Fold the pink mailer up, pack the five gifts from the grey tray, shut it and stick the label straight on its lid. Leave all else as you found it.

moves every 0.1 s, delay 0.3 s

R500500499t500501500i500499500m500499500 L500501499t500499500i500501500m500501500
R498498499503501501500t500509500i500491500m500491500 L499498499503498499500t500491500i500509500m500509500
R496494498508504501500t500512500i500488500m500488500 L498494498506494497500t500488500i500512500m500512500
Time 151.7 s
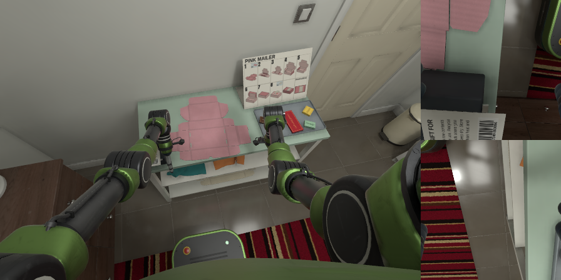C561 R571730362500600500483500598126t500425646i512574647m488574647e559645299 L452730357500600500517500402126t500575645i512426647m488426647e447631300 E490560

R494490497513506502500t500511500i500489500m500489500 L497490496510490495500t500489500i500511500m500511500
R492487496517508503500t500510499i500490499m500490499 L496486495513488493500t500489500i500511500m500511500
R491484496519509504500t500511500i500489500m500489500 L496483494515486492500t500489500i500511500m500511500
R489483496520511505500t500511500i500489500m500489500 L496482494516484492500t500489500i500511500m500511500
R487482497519513506500t500512500i500488500m500488500 L496481494516483492500t500489500i500511500m500511500
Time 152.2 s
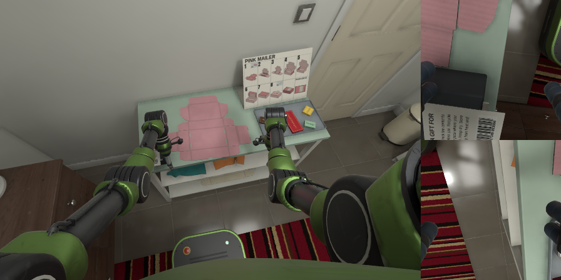C561 R570728362499600509487491599107t500437646i512561647m488561647e559648293 L452728357503600507525506403107t500563646i512438647m488438647e446637291 E490560

R484481497517515507500t500511500i500489500m500489500 L495481495515482491500t500489500i500511500m500511500
R482479498514517509500t500511500i500489500m500489500 L494480494514482491500t500489500i500511500m500511500
R479478498510518511500t500511500i500488500m500488500 L493479494512481491500t500489500i500511500m500511500
R478477498506519513500t500512500i500488500m500488500 L492478492510480491500t500489500i500512500m500512500
R477478498504519515500t500512500i500488500m500488500 L492477492509479490500t500488500i500512500m500512500
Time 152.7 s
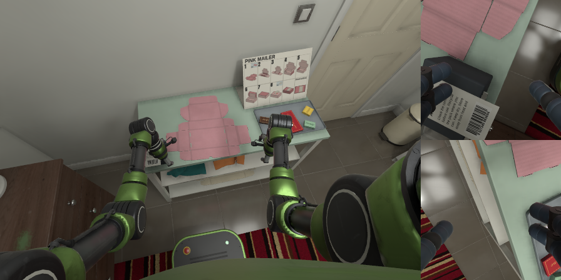C560 R565720362496593536506465593073t500454646i512545647m488545647e557654275 L451720356510595530548522415074t500546646i512455647m488455647e443650271 E490560

R476478498502519515500t500512500i500488500m500488500 L491476491507479490500t500488500i500512500m500512500
R476478498502519515500t500503499i500497499m500497499 L491476492507478490500t500497499i500502499m500502499
R476478498502519515500t500512497i500491498m500491498 L491475492506478490500t500489497i500509498m500509498
R476478498502519515500t500502500i500499500m500499500 L491476491506478490500t500495500i500505500m500505500
R477478498502519515500t500512497i500491498m500491498 L491475491506479490500t500489498i500509499m500509499
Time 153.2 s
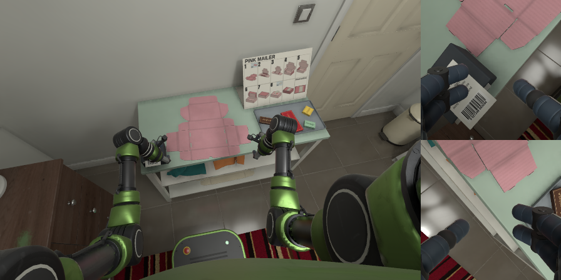C560 R556710362490589545538462584039t500471646i512528647m488528647e556656267 L447710354511588546573524436041t500530646i512471647m488471647e443654255 E490560

R476478498502519515500t500499501i500500501m500500501 L490475491506479490500t500501501i500500501m500500501
R477478499503519515500t500505499i500496499m500496499 L491475492506478490500t500501501i500500501m500500501
R476478498503519515500t500496502i500501501m500501501 L491476492506478490500i500499501m500499501
R476478498503519515500i500501501m500501501 L491476491506478490500
R476478497502519515500 L491475491507478491500
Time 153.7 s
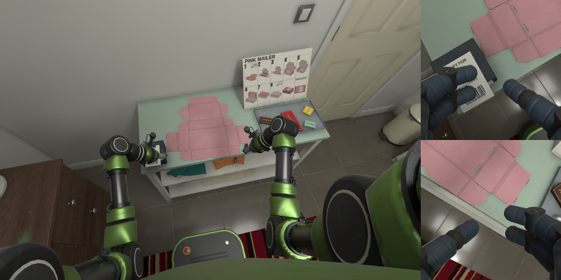C560 R545701362485585551567471568026t500479644i512522646m488522646e555656261 L443699351507583556592516464027t500522645i512478646m488478646e444656243 E490560

R476478498502519516500 L491475491507478491500
R476478498502519516500 L491475492507478490500
R476478498503519515500 L491476492506479490500
R476478498503519515500 L493482494505484493500
R477479498503519514500
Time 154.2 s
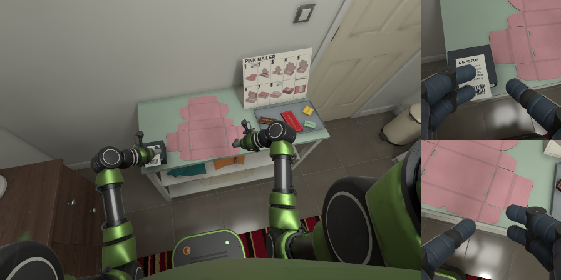C560 R535691362483580558588486546030t500476646i512523647m488523647e554657253 L439688348499577564600504496030t500524646i512477647m488477647e447657232 E490560

R483484498502514511500 L499497498501497499500
hold
hold
hold
R500501499
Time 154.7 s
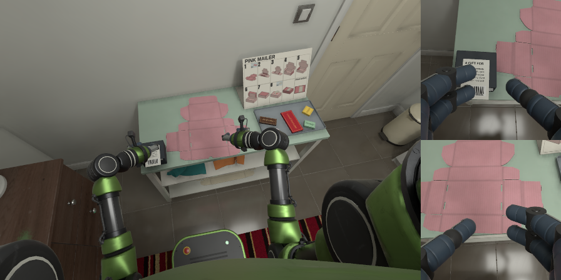C560 R526682362484575564598503521030t500476646i512523647m488523647e555656245 L437682347494574567599496514030t500524646i512477647m488477647e449656226 E490560

hold
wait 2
L500502498
R500501499
hold
hold
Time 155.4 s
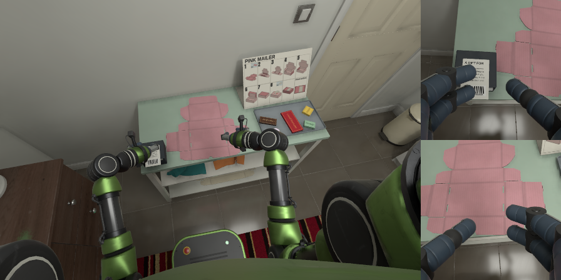C560 R526682362484574565598504521030t500476646i512523647m488523647e555656244 L437682346494574567599496513030t500524646i512477647m488477647e449656226 E490560

R500501498
B502494501
B505483502
R502501500 B509468503
B512455505
B515445506
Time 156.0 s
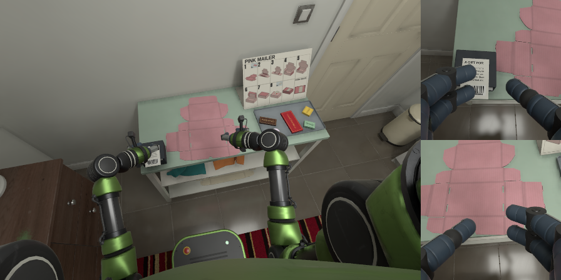C560 R526682362484574565598503521030t500476646i512523647m488523647e555656244 L438682346494574567599496513030t500524646i512477647m488477647e450656226 E490560

R505502502500500501500 B517440507
B517440506
L498501498 B515445506
B513454505
R496502496 B510466504
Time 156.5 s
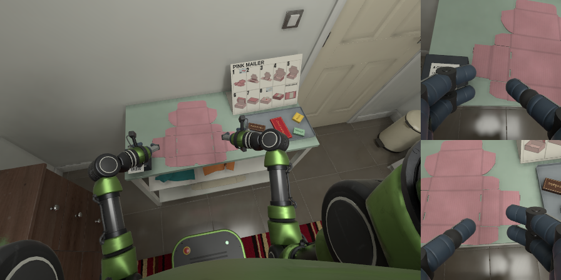C560 R526682362483574565598504521030t500476646i512523647m488523647e551656242 L437682346494574567599497513030t500524646i512477647m488477647e445656224 E490560

B506480502
hold
hold
hold
hold
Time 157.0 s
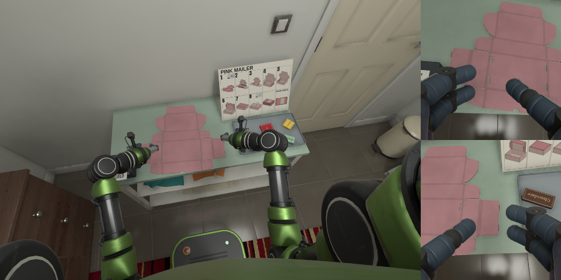C561 R525683360483574565598504521030t500476646i512523647m488523647e553655240 L436682344493575566599497514030t500524646i512477647m488477647e447656221 E490560

hold
hold
L502502503
hold
hold
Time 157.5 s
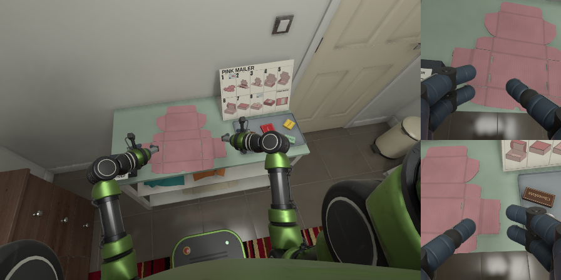C561 R527681359483574565598504521030t500476646i512523647m488523647e555655241 L438682344494574567599496513030t500524646i512477647m488477647e451655222 E490560

hold
hold
hold
hold
R501503498e500504505 L501503498e498504504
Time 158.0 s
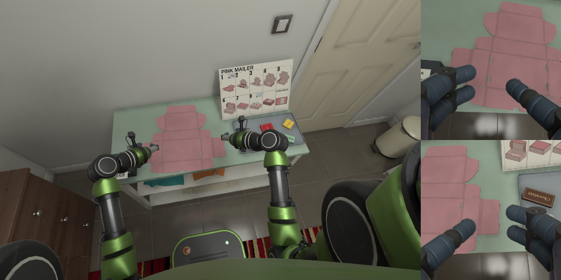C561 R526682361483574565598504521030t500476646i512523647m488523647e555656242 L437682345494574567599496513030t500524646i512477647m488477647e450656223 E490560

R501509498e500510506 L500509498e498510505
R500517499e500518506 L500517499e498518506
R500525499e500524506 L500525499e498524505
R500532499e500527505 L500533499e498527505
R500534499e500528504 L500534500e499528504
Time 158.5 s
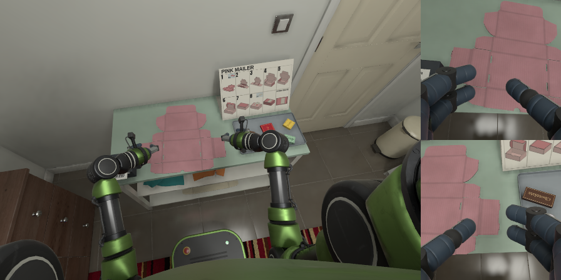C561 R526682360483574565598504521030t500476646i512523647m488523647e555655241 L437682344494574567599496513030t500524646i512477647m488477647e450655222 E490560

R500532500e500528504 L500532500e499528504
R500529500e500528505 L500528500e498528504
R500527500e500528505 L500527499e499528504
R500527499e500528504 L500527499e499528504
R500528499e500528504 L500528499e499528504
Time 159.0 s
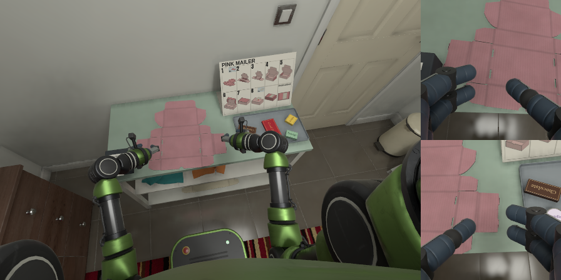C561 R526684360483574565598504521030t500476646i512523647m488523647e555654241 L437684345494574567599496513030t500524646i512477647m488477647e450655223 E490560

R500528498e500528504 L500528499e499528504
R500527499e500528504 L500527499e499528504
R500527499e500528504 L500526499e499528504
R500525499e500528505 L500525499e499528504
R500522499e500528505 L500522499e498528505
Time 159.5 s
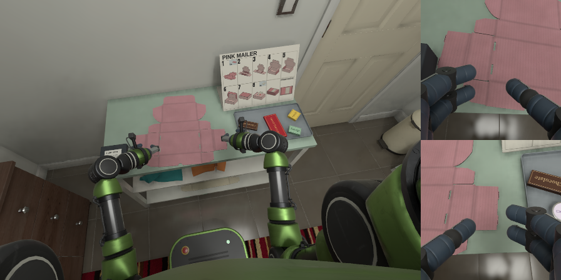C561 R526684360483574565598504521030t500476646i512523647m488523647e555654241 L437684345494574567599496513030t500524646i512477647m488477647e450654223 E490560

R500514499e500521505 L500515499e498521505
hold
hold
hold
E502499
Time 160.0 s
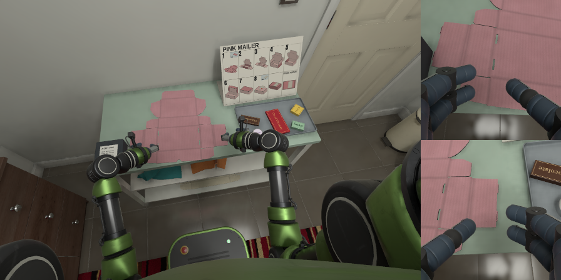C561 R526682360483574565598504521030t500476646i512523647m488523647e555655241 L437682345494574567599496513030t500524646i512477647m488477647e450655223 E490560

E514492
E533481
E544474
E538477
R500501499
hold
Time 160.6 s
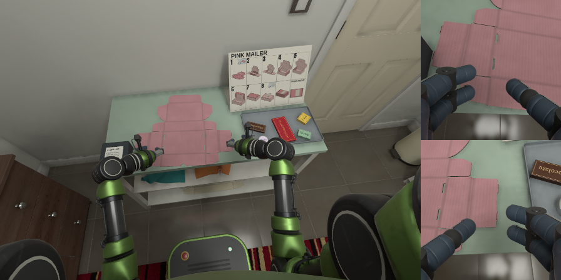C558 R535682358488574566599504514030t500476646i512523647m488523647e555656237 L445683348498574567600496507030t500524646i512477647m488477647e449656226 E494558

hold
hold
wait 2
R492510516500501500500 L495510518500501500500
R484520533500502500500 L491519538500502500500
R478528548500503500500 L487527555500503500500
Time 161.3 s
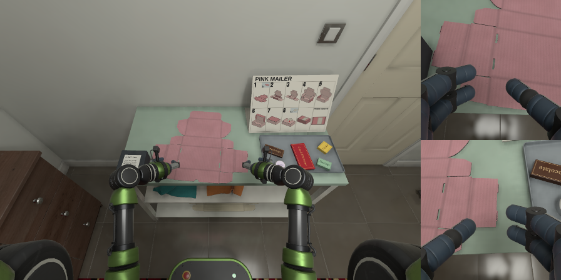C555 R548684353495574567600504503030t500476646i512523647m488523647e555657231 L458684353505574567600496496030t500524646i512477647m488477647e448657231 E500554

R476531552500504500500 L485529561500503500500
R475531553500504500500 L485529561500503500500
R475530551500504500500 L485528559500503500500
R475529551501503500500 L486528558500503500500
R477531550501503500500 L486529558500503500500
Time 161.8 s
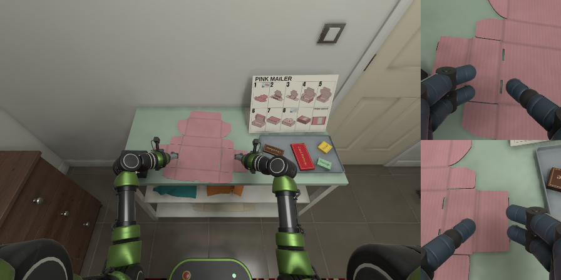C555 R541692368498575567600504500030t500476646i512523647m488523647e557658241 L454692370508574566600496493030t500524646i512477647m488477647e446658246 E500554

R484535548 L490533556
R491539544 L494537551500502500500
R498536533 L499536537
R501530520 L501532523
R502524508 L501526510
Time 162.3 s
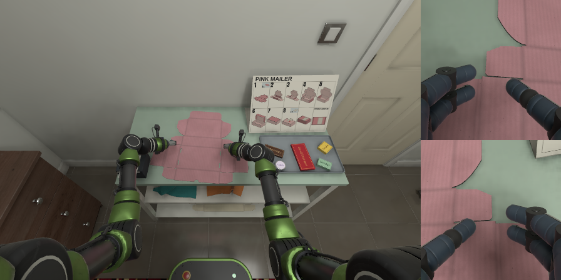C555 R532706389501574567600503495030t500476646i512523647m488523647e556656262 L449705395511575566599496489030t500524646i512477647m488477647e441653272 E500554

R501519501 L501521503
R500513499 L500513499
hold
hold
hold
